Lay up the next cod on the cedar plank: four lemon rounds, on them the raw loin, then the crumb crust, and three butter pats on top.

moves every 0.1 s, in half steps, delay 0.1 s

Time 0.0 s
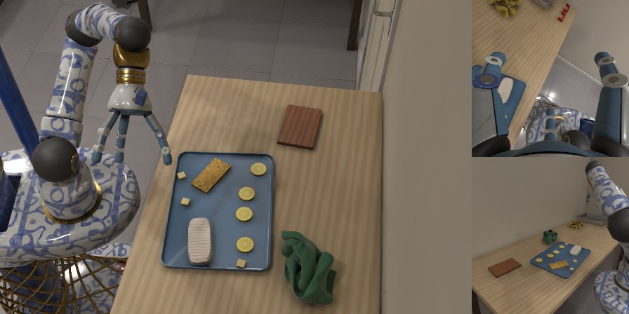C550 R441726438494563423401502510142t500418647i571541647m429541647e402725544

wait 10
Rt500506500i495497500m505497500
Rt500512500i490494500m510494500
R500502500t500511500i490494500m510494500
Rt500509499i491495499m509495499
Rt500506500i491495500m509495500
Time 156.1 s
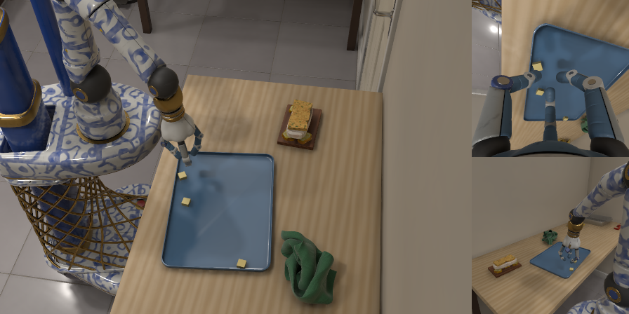C550 R459799497508600494594490468034t500473647i521512646m479512646e402690542

R478548486511500515500t500499500
R488542493507500509500
R497526497m499500500
hold
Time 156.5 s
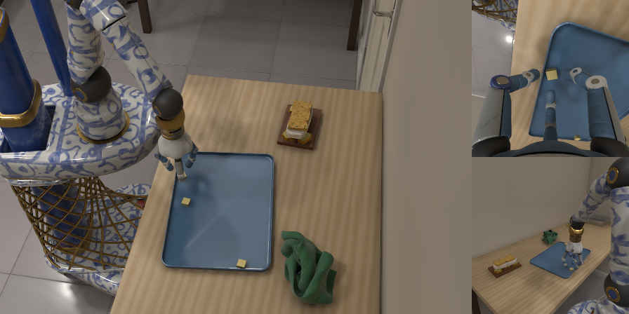C550 R455808495500600500595500468039t500472647i524514647m476514647e410692537

hold
hold
R510486498
R522476494
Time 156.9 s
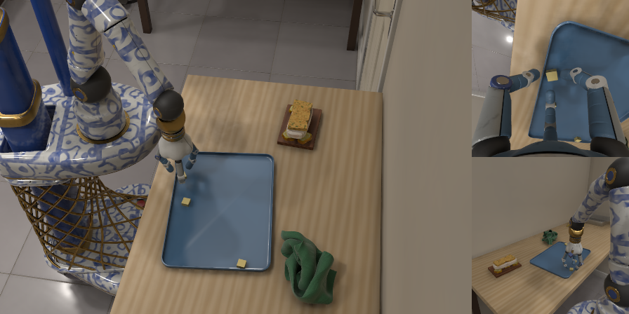C550 R456807495500600500595500468040t500472647i524514647m476514647e410692537

R534492493
R536518491
R527528494
R512524497500502500500
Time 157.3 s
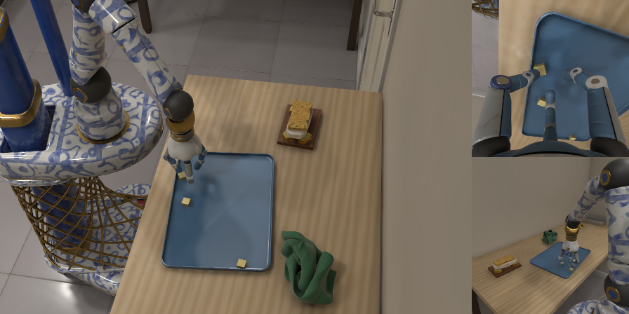C550 R463808493500600500595500468040t500472647i524514647m476514647e416693535

R506512496e510504487
R511504494500500500500
R512500492
R511500494
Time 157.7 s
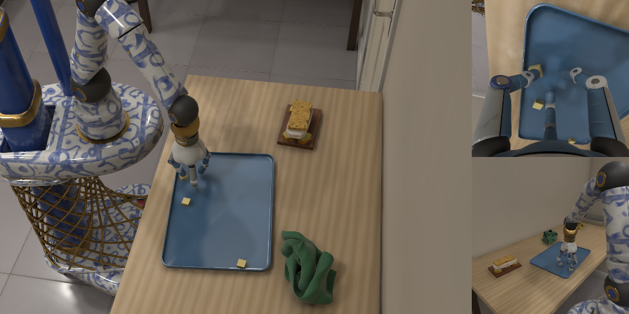C550 R465810492500600500594500467040t500472647i524514647m476514647e418694533

R506496496
R503492499
R500486500497504501500
R500480500497510503500
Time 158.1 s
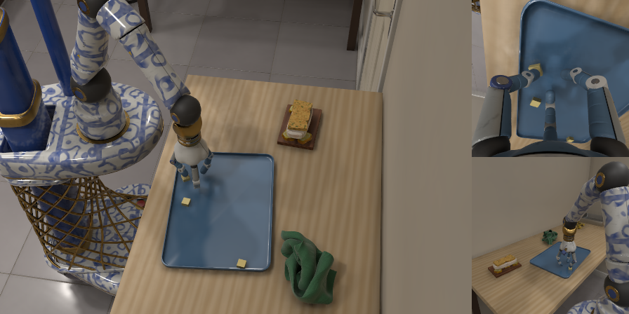C550 R465808491500600499594500466040t500472647i524514647m476514647e418694533

R499478502496518505500
R499478502492524508500
R497478501492530509500
R497478501490534509500
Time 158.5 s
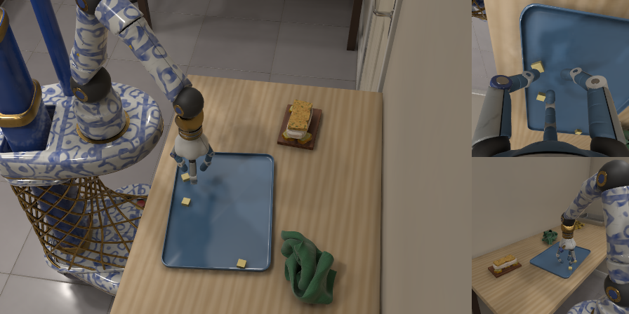C550 R465804492494600495587503451040t500472647i524514647m476514647e417693536

R495480502488536508500
R492482503487534510500
R490484502485534509500
R488486502485536509500
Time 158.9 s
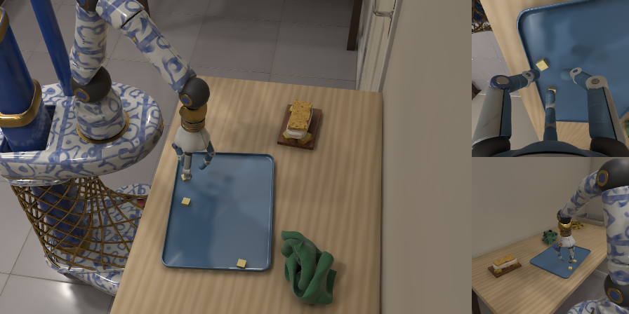C550 R463800492486598488572502431040t500472647i524514647m476514647e416693538

R488492503486536507500
R485498505484534506500
R485506505482534506500
R488512503482534506500
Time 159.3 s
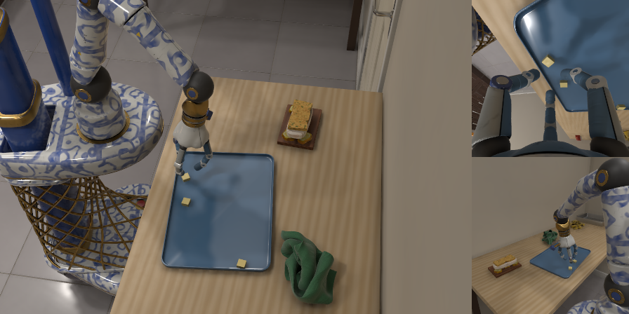C550 R460799492478596481552495415040t500472647i524514647m476514647e417693540

R490518502482534506500
R493520501481532503500
R495520502481530503500
R497520501484526502500
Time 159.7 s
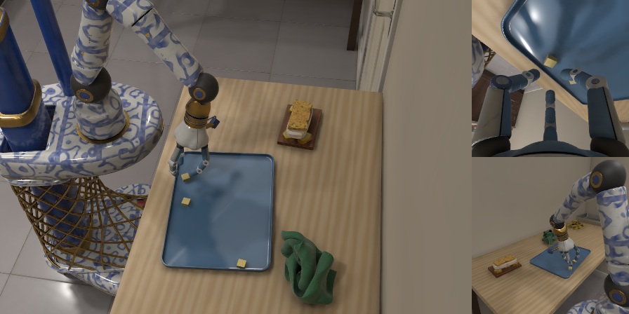C550 R458803492471592475531484406040t500472647i524514647m476514647e422694541

R499520502488520502500
R499518502491514501500
hold
hold
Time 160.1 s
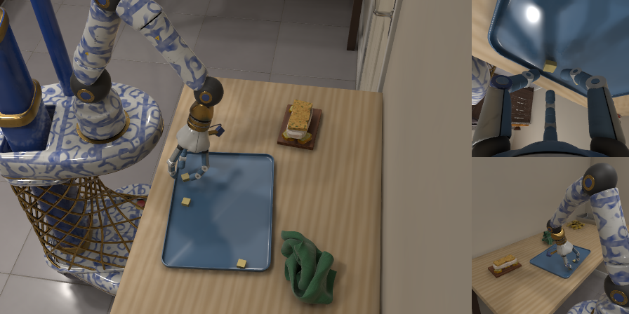C550 R458806493467590472521478405040t500472647i524514647m476514647e426696541

R500500500500500500500
hold
R500502500
R498508499
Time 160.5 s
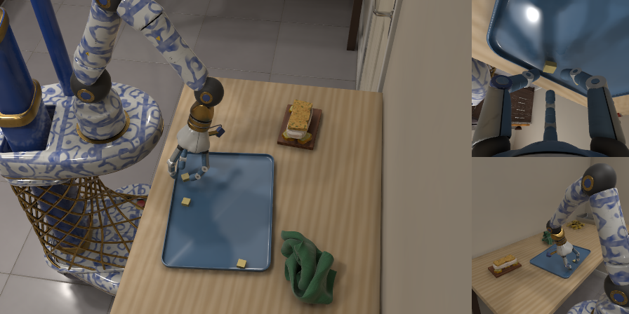C550 R458807493467590472521478405040t500472647i524514647m476514647e426696541

R496514498
R498518499
R498518499
R500516500
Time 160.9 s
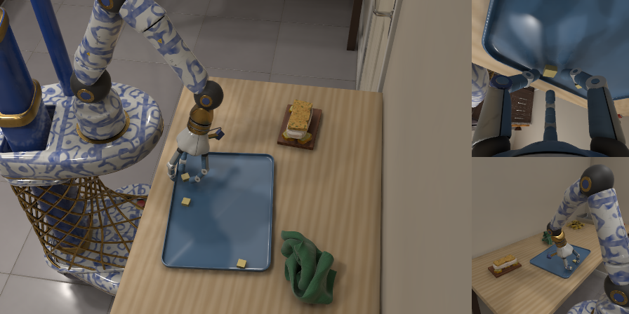C550 R458810492467590472521478405040t500472647i524514647m476514647e428697541

R500512500
hold
R501508498500502500500
Rt500498501
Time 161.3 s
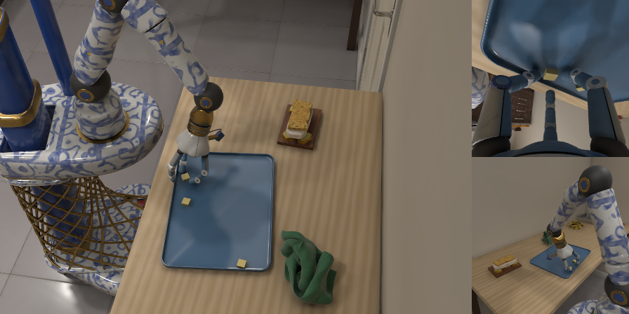C550 R458811493467590473521479405038t500474646i523514646m476514647e429697541

Rt500497502i502499500
Rt500500502i499498501m503498500
R499504497t500506501i494495500m508496500
Rt500510501i491493500m511494500
Rt500501500i498498499m503498499
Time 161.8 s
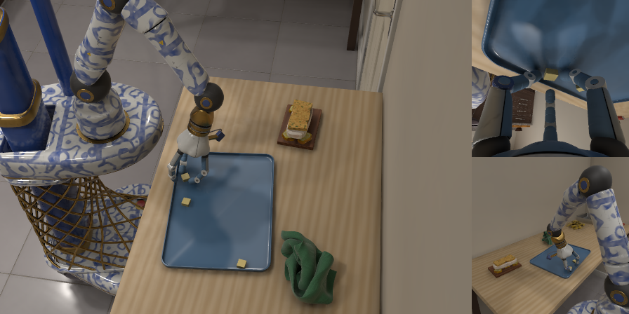C550 R458811493467590473521479404029t500478646i519512647m480512647e429697541

Rt500501500i497498499m503498499
Rt500502500i497498499m502498499
R500502500t500502500
hold
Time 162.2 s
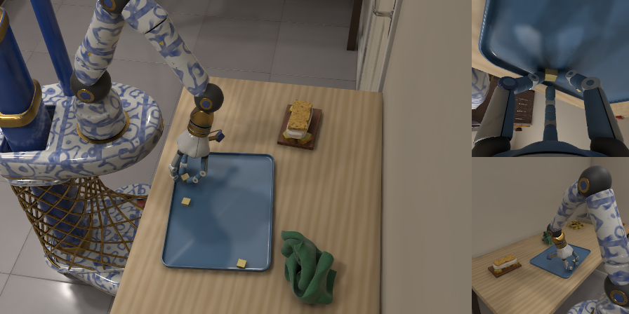C550 R458811493467590473521479404020t500482646i516510646m485508646e429697541

hold
hold
R500498500
R500494500
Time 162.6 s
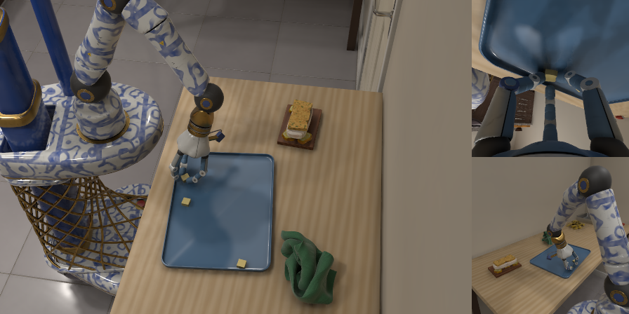C550 R458811493467590473521479404019t500483646i516510646m486508646e429697541

R500482500
R502472501501498498500
R505464504502496494500
R510462507504494491500
